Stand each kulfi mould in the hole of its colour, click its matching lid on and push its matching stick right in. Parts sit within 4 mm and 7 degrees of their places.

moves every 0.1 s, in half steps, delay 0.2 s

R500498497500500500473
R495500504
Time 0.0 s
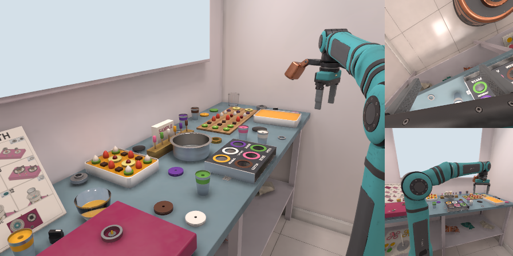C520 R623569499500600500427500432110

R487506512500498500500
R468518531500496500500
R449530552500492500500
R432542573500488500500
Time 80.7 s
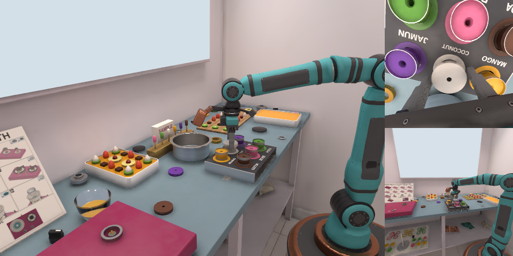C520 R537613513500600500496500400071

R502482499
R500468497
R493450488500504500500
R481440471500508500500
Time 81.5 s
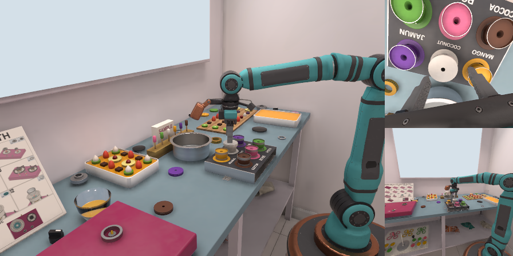C520 R533603508500600500492500400071

R415502379500518500500
R415506379498520501514
R415506379498520501500
R415508379498520501500
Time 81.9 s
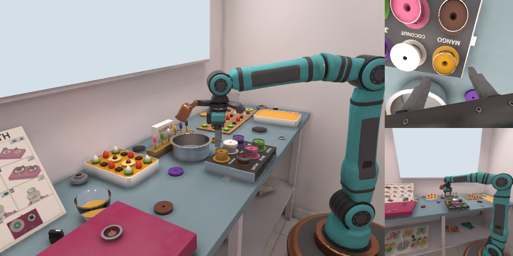C520 R519602489500600501482501402071

R415506379498518501500
R415506379498518501500
R414508380498518501500
R413510378500520500500
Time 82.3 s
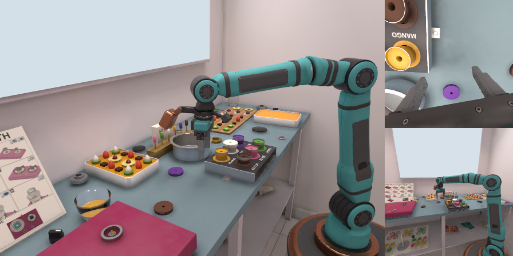C520 R504604470500600501471501404085

R415516379500520500500
R416524380500520500500
R419536383498518501500
R424550390498518501500
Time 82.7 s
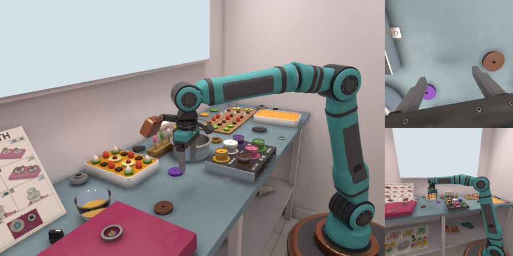C520 R488607448500600501459501409085

R434568407498518501500
R450580425498516501500
R468574454498514501500
R484558475
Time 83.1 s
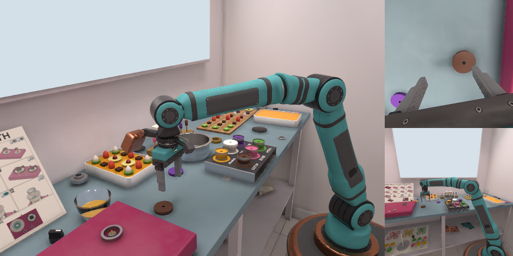C520 R476617432500600501450501413085

R496534491
R500514497500502500500
hold
hold
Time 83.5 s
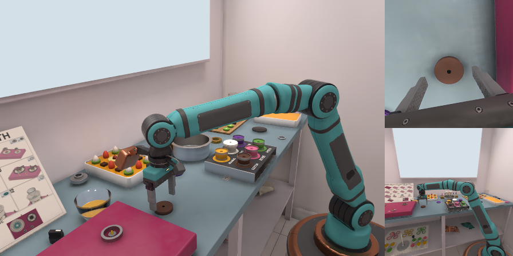C520 R473625429500600500447500415085

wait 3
R503496500
hold
hold
R503500500
R503506500
R503516500
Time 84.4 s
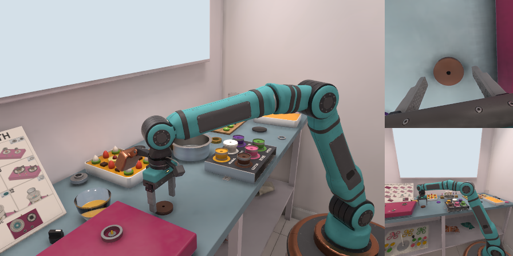C520 R473625429500600500447500415085

R503522500
R503522500
R503518500
R502510499
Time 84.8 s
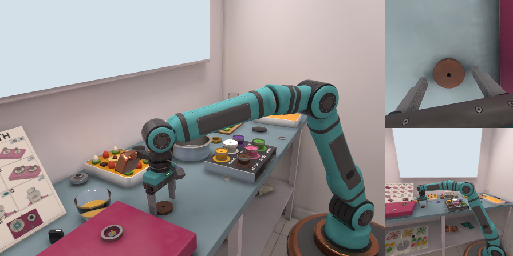C520 R473629429500600500447500415085

hold
hold
R503498500498500501460
R503496500498500501460
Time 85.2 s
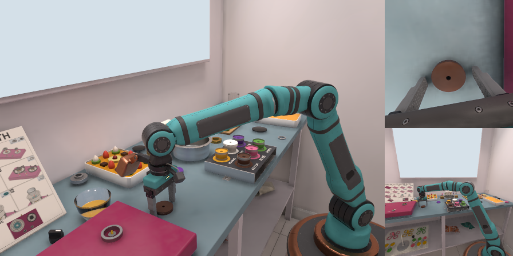C520 R473630429500600500447500415084

R503496500500500500460
R503496500500500500490
R503498500500500500490
R503498500500500500490
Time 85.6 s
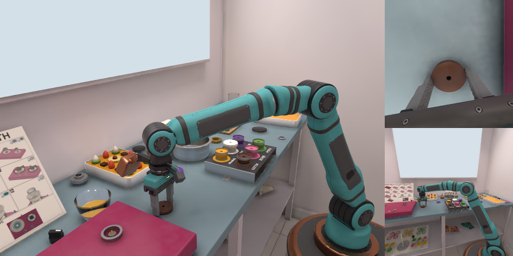C520 R473630429500600500447500415060

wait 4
R503484500
R504470499
R512442506500496500500
R523422515500490500500
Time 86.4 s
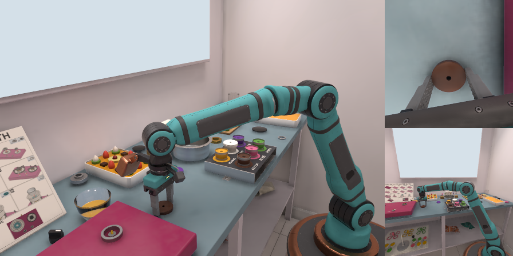C520 R473628429500600500447500415060

R548412534500486500500
R571414552500482500500
R592430567500480500500
R603446576500478500500
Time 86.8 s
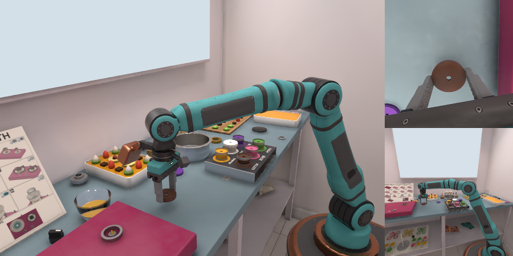C520 R479616433500600500453500412060

R608460582500478500500
R612470584500480500500
R612476584501480502500
R613478583501480502500
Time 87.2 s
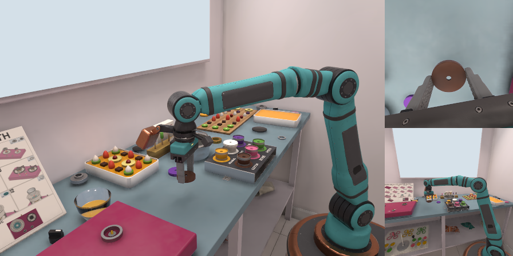C520 R496609446500600500464500407060

R613480583500478500500
R615480584500478500500
R612480584502478499500
R613480586502480499500
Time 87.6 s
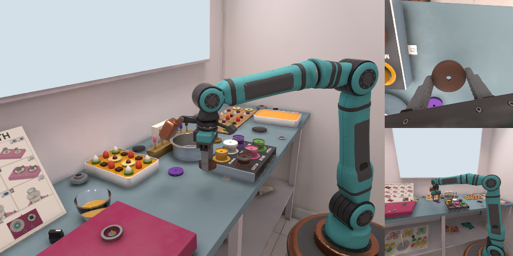C520 R516606461500600499476499403060

R613480583502480499500
R613482583500480500500
R606490576500480500500
R594500570500482500500
